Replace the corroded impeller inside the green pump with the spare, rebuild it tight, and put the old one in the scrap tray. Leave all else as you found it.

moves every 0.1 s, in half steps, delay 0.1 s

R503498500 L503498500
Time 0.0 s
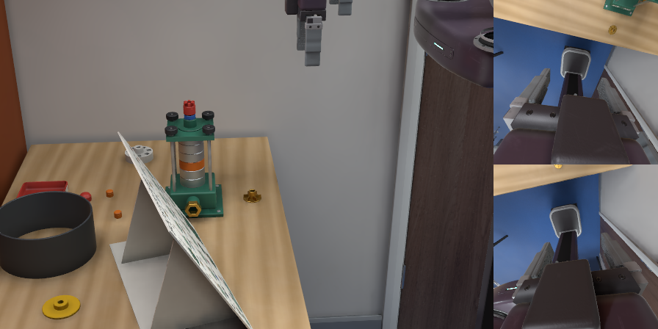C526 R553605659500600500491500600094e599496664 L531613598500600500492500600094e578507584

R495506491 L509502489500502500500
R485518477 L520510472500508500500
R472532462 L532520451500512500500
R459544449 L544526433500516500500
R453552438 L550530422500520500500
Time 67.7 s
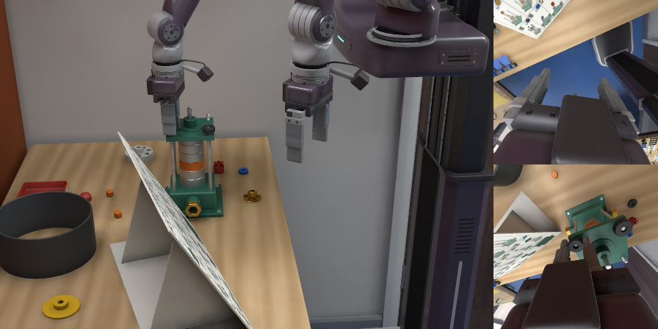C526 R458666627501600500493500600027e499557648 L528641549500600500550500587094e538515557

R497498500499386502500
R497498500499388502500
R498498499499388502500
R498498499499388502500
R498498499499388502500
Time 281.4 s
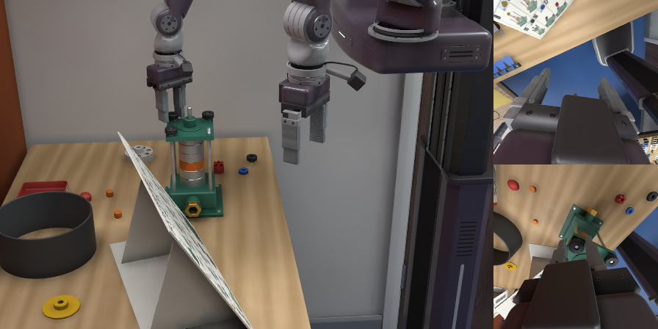C526 R456667648500600500558500581036e496553659 L526640546501600500551500586094e539515556

R503498503500390500500
R502498501502388501500
R502498501502390501500
R502498501500390500500
R502498501500388500500
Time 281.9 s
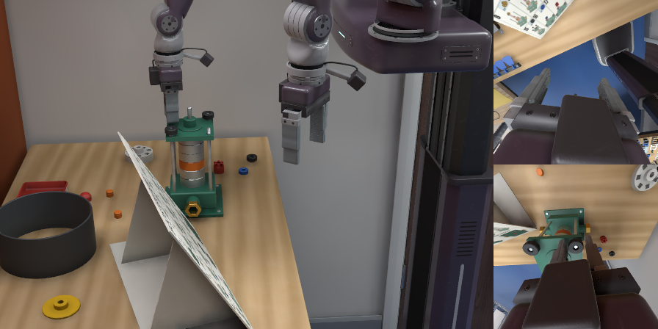C526 R456667648500600500461500592036e496553659 L526640546501600500551500586094e539515556

R503498503500390500500
R503498503500390500500
R502498501500388500500
R502500501500390500500e494498498 Le502500501
R503500503499390502500
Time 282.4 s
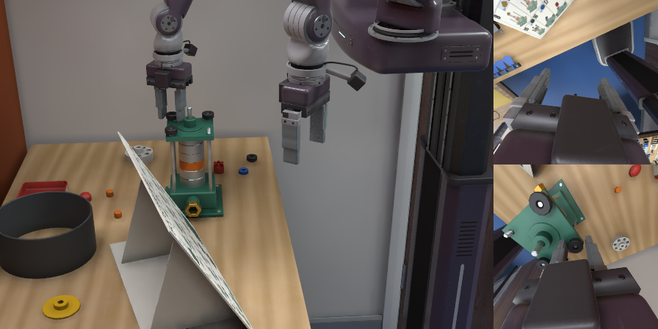C526 R456667648501600500401501514036e496553659 L526640546501600500551500586094e539515556

R503498503499388502500
R500496503500388503500
R500498503502390501500
R502498501500390500500
R502498501500390500500
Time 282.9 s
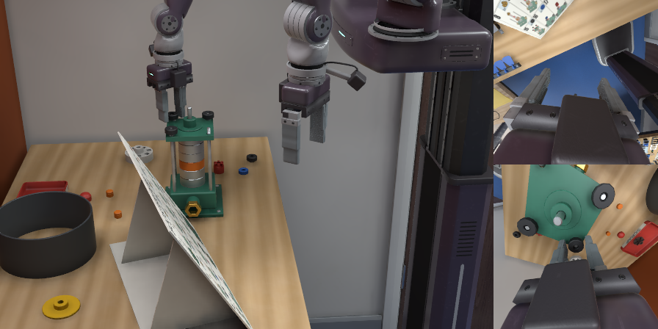C526 R456667648500600500437500422036e496552659 L526640546501600500551500586094e539515556

R502498501499390502500
R502498501499404502483
R502498501500480500500
R502500501500562500500
R502500501500604500500
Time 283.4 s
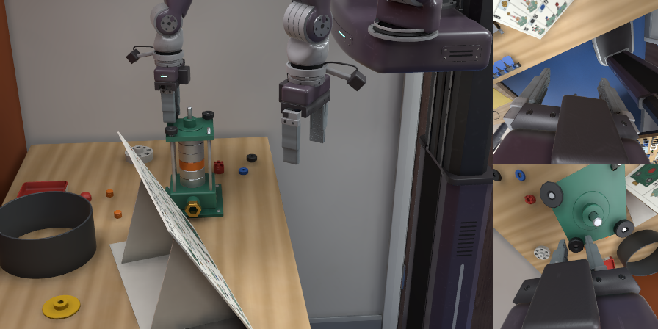C526 R456667648500600500470500405034e496552659 L526640546501600500551500586094e539515556

R503498503500612500500
R502498501500612500500
R502498501500610500500
R502498501500610500500
R502498501500610500500
